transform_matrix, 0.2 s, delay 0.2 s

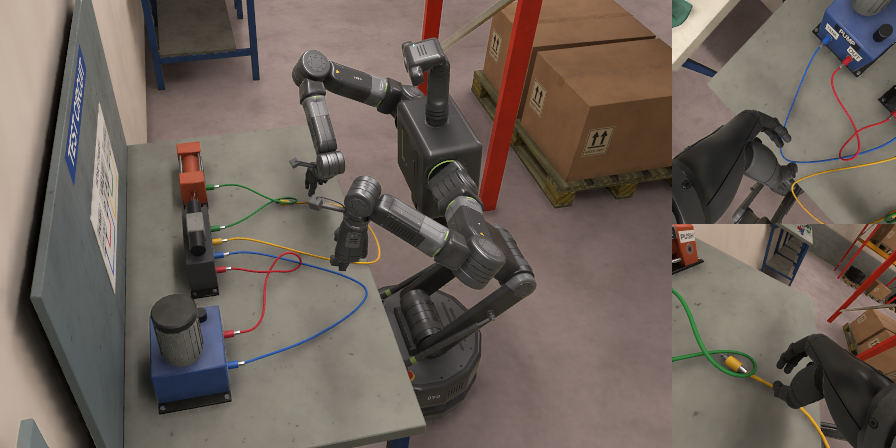R 367 -122 909, 20 -6 -98, -13 -99 3, 19, tips 16 32 123, 23 66 125, 6 66 124, -10 40 65, -22 39 59. L 387 357 1112, 4 -69 -72, -19 -72 67, 32, tips 15 -23 124, 24 -70 126, 6 -70 125, -10 -41 66, -21 -39 59. Base. Camera 654 1506 2264, -17 -72 -67, -98 21 1
right matrix: 0.971 -0.125 0.202 0.367 -0.116 -0.992 -0.057 -0.122 0.207 0.032 -0.978 0.909; gripper: 0.019; thumb: 0.016 0.032 0.123; index: 0.023 0.066 0.125; middle: 0.006 0.066 0.124; ring: -0.010 0.040 0.065; little: -0.022 0.039 0.059
left matrix: 0.982 -0.185 0.039 0.387 -0.108 -0.718 -0.688 0.357 0.155 0.671 -0.725 1.112; gripper: 0.032; thumb: 0.015 -0.023 0.124; index: 0.024 -0.070 0.126; middle: 0.006 -0.070 0.125; ring: -0.010 -0.041 0.066; little: -0.021 -0.039 0.059
base: 0.000 0.000 0.000

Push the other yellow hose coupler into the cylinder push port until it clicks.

right matrix: 0.968 -0.140 0.206 0.376 -0.131 -0.990 -0.057 -0.121 0.212 0.028 -0.977 0.866; gripper: 0.024; thumb: 0.015 0.027 0.125; index: 0.024 0.067 0.126; middle: 0.006 0.067 0.125; ring: -0.010 0.040 0.066; little: -0.021 0.039 0.060
left matrix: 0.982 -0.186 0.039 0.387 -0.108 -0.717 -0.688 0.357 0.155 0.672 -0.724 1.112; middle: 0.007 -0.070 0.125; ring: -0.010 -0.041 0.065; little: -0.021 -0.039 0.060
